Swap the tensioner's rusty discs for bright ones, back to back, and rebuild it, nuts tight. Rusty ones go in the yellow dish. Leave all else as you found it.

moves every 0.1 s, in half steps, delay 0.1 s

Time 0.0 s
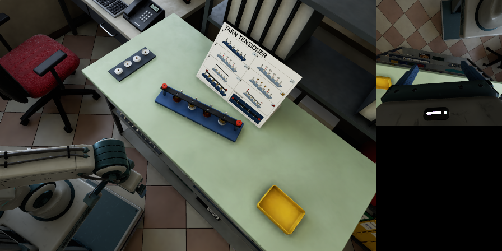C563 R467688293500600500412500548110e383613273

hold
B500500497
B500500488
B500500475
B500500462
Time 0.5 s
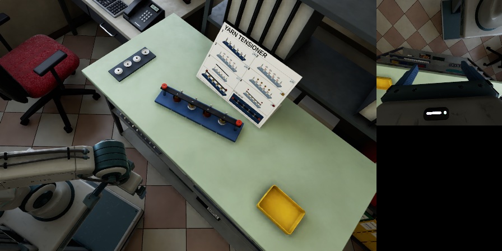C563 R467688290500600500414500551110e383613273

R500500498 B500500452
B500500443
B500500435
B500500428
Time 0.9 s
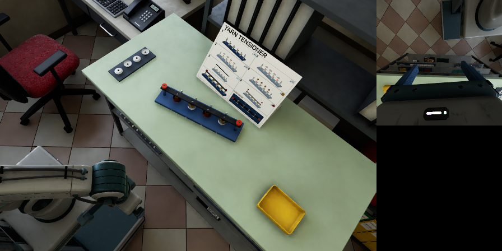C563 R468688276500600500423500564110e381613273

B500500423
B500500420
B500500419
B500500420
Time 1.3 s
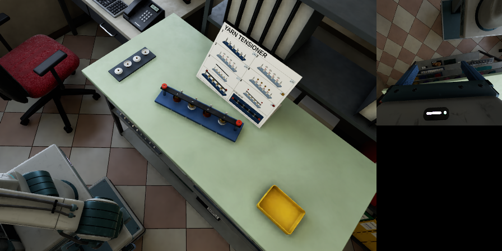C563 R464688257500600500440500580110e380613273

B500500424
B500500429
B500500435
B500500443
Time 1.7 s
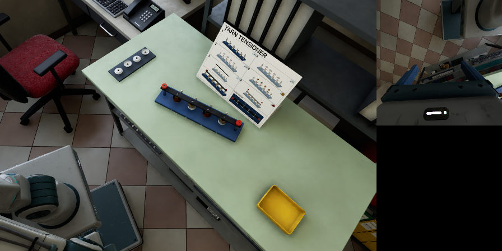C563 R458688240500600500458500591110e378613274

B500500454
B500500465
B500500477
B500500488
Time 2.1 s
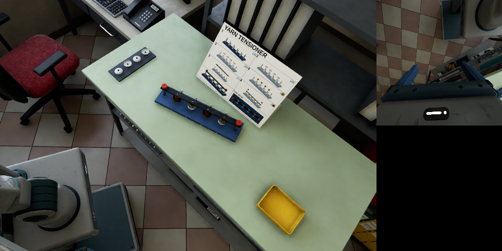C563 R453688232500600500469500595110e377613274

R502500502 B505500499
B515500505
B529500510
B542501514
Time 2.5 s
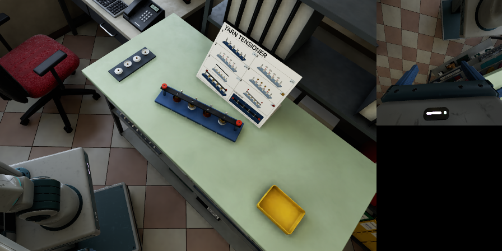C563 R458688234500600500468500595110e383613276

B552501517
R502500500 B559501518
B563501517
B563501519
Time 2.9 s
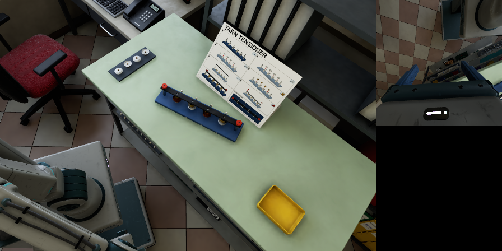C563 R484688246500600500463500593110e406613284

B559501518
B552501516
B543501513
B531500508
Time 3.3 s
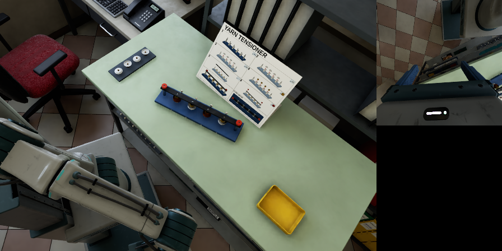C563 R507688259500600500459500591110e427613293

B516500503
hold
hold
hold
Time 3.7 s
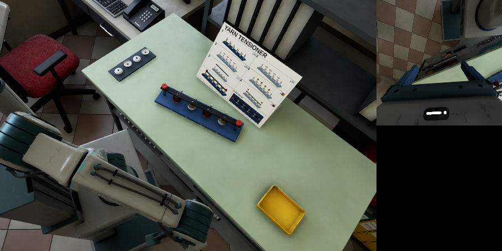C563 R510688261500600500458500591110e431613294

hold
hold
hold
R507504513500510500460
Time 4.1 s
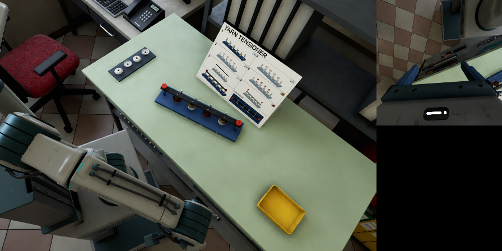C563 R511688261500600500458500591110e431613294

R518510528500524500460
R531518553500542500460
R543524574500558500469
R548530587500568500500
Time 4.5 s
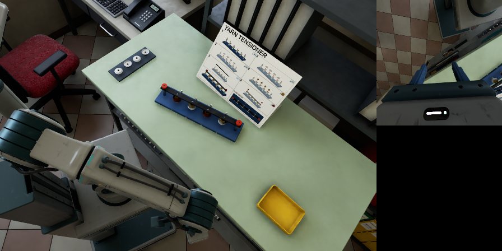C563 R517691271500600500486500599043e436612297

R552532589500574500500
R552532591500576500500
R554532593502574500500
R554530593502574498500
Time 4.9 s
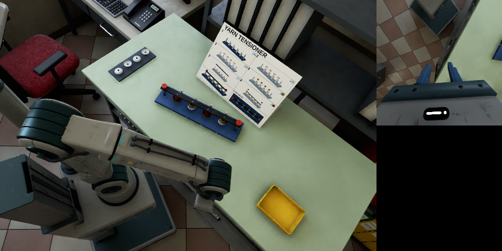C563 R528698290499600500539501592043e446611302

R554530591500574498500
R552530591500576498500
R554532593500576498500
R554532591500574500500
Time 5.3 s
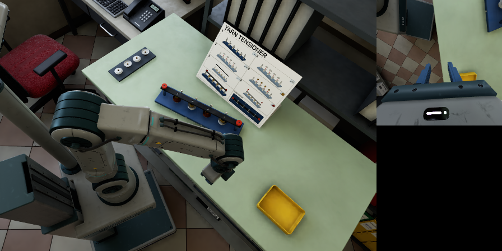C563 R539705310500600499582500557043e459611308

R554532591502574500500
R554530591502576498500
R552530591500576498500
R554530593500574498500
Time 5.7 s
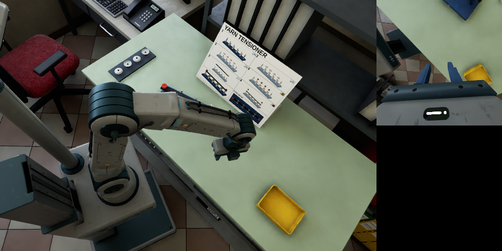C563 R550711329500600500600501506043e473614316

R554532593500574498500
R554532591500574498500
R552532591500574500500
R554532591500576500500
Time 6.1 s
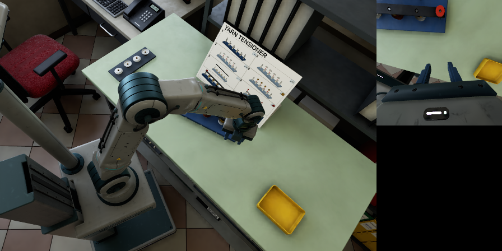C563 R562718349499600499588500453043e486621328

R554532591500576498500
R552530589500574498500
R548532585500570498500
R536540562500562498500e523552574
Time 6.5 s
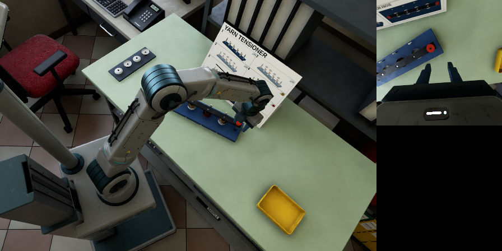C563 R573725368499600499551500414043e497632343

R523546536500554500500e499558598
R512536519502536498500e486548587
R505520511e487528549
R500510498500502498500
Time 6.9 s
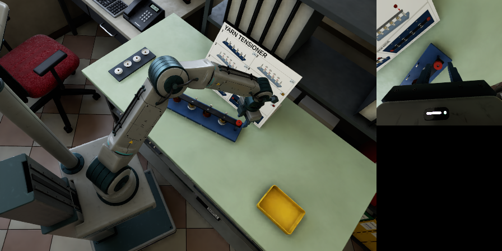C563 R576733374500600500527500404043e496641359

R500504496
hold
hold
hold
hold
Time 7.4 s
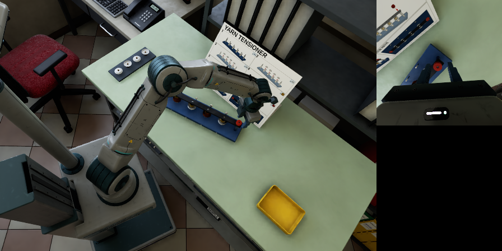C563 R576733373500600500527500404043e496642360

R492506501
R484514504e489502513
R486520505e490508519
R494524501e496512518
R500516498
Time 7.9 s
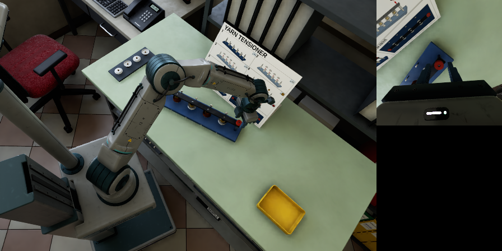C563 R574736374500600500527500404043e494643363

hold
hold
R500500500500502500477
hold
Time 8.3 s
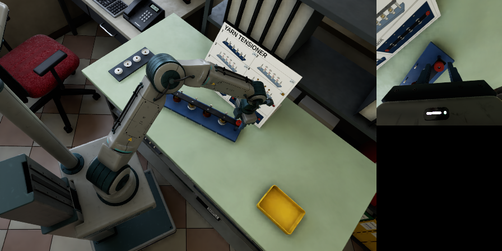C563 R574738374500600500527500404041e494643363

R500500500500500500500
hold
hold
R500500500500500500493
R500500500500500500504
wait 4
R500500500500454500490
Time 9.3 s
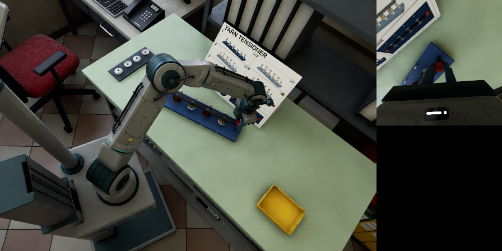C563 R574738374500600500526500404024e494643363

R500500500500406500500
R500500500500386500500
R500500500500386500500
R500500500500388500500
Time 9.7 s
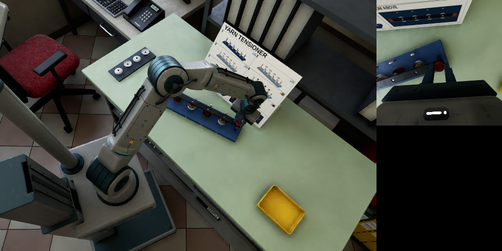C563 R574738374500600500585500447024e497640357

R500500500500388500500
R500500500500386500500
R500500500500386502500
R500500500500386502500
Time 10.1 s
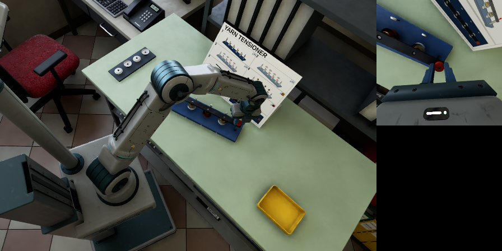C563 R574738374500600500596500528024e500638350

R500500500500386502500
R500500500500386502500
R500500500500388502500
R500500500500388502500
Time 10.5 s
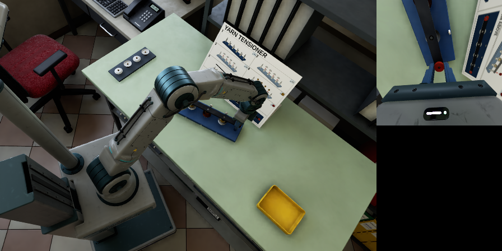C563 R574738374500600500544500590024e503637344

R500500500500386502500
R498500500500386502500
R498500500500386500500
R498500500500386500500
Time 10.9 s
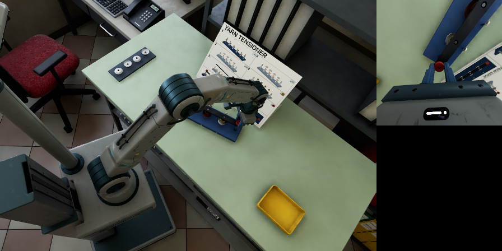C563 R574737374500600500462500593024e506636338

R498500500500386500500
R498500500500388500500
R498500500500388500500
R498500500500386502500
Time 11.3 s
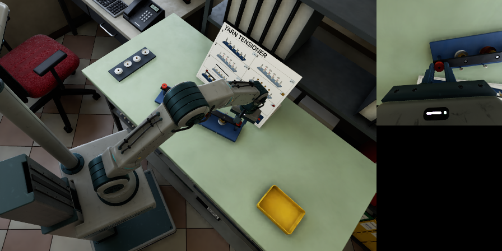C563 R574737374500600500406500534024e509637332

R498500500500386502500
R498500500500386502500
R498500500500386502500
R498500500500386502500
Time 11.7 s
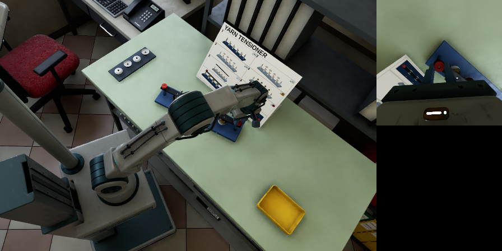C563 R574737374501600500412500453024e513638326

R498500500500388502500
R498500500502388502500
R498500500502386502500
R498500500500386500500
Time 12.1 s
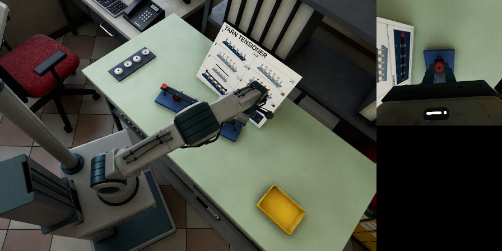C563 R574737374500600500476500403024e517640320

R498500500500386500500
R498500502500386500500
R498500502500394502500
R498500502500434502500
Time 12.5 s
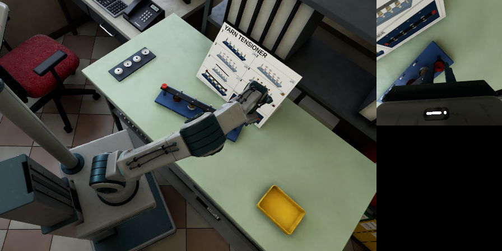C563 R574737374500600500555499416024e521644314

R498500502502476500510
R498500500502496500509
hold
R500500500
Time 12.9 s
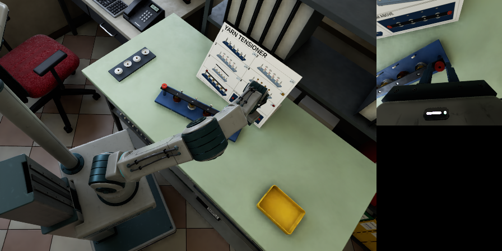C563 R574737374500600500564500423033e521644313

R500500500500508500500
R500500500500546500500
R500500500500588502500
R500498500498610502500
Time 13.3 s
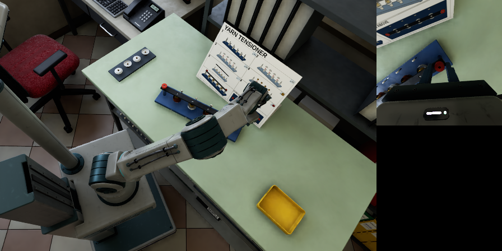C563 R574737374500600500535500406033e520643315

R500500500498614500500
R502500500498614498500
R500500500500614500500
R500498500500614500500
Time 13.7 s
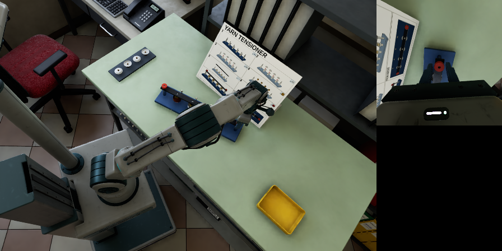C563 R574737374500600500454500411033e516640322

R500498498500614500500
R500500500498612500500
R500500500498612500500
R500500500500614500500
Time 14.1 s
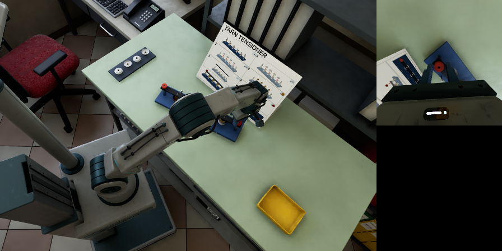C563 R574737374500600500403500475033e512638328

R500500498500614500500
R500500498500614500500
R500500500500614500500
R500500500500612500500
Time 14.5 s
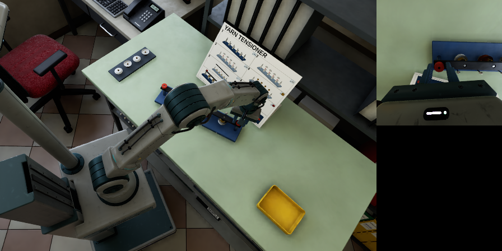C563 R574737374500600500417500556033e508636334

R500500500500612500500
R500500500500614500500
R500500500500614502500
R500500500500614502500
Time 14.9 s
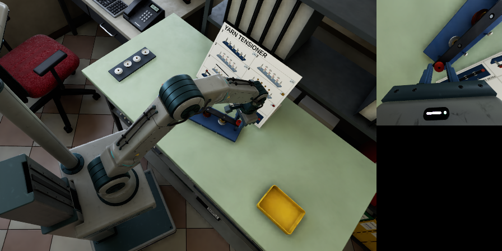C563 R574737374500600500485500599033e505636340

R500500500498612500500
R500498500498612500500
R500498500500614500500
R502500500500614500500
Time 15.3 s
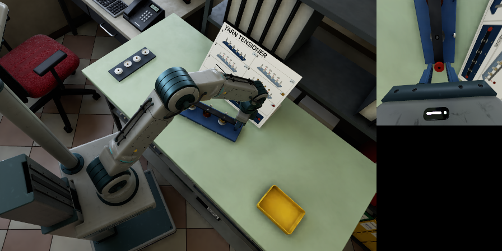C563 R574737374500600500564500577033e502637346

R500500500500614500500
R500500500500612500500
R500500498498612500500
R500500500498614500500
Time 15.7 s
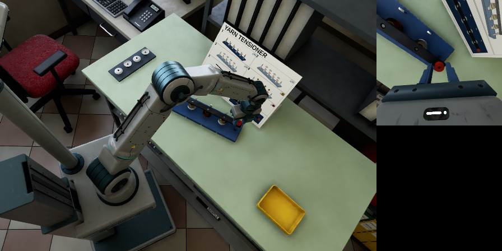C563 R574737374499600500600501505033e499639352

R500500500500614498500
R500500500500614498500
R500500498500614500500
R500500500500612500500
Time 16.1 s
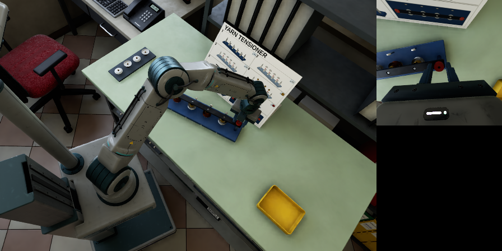C563 R574737374500600500570500428033e496641359

R500500500500604500500
R500500500500566500500
R500500500500526500500
hold
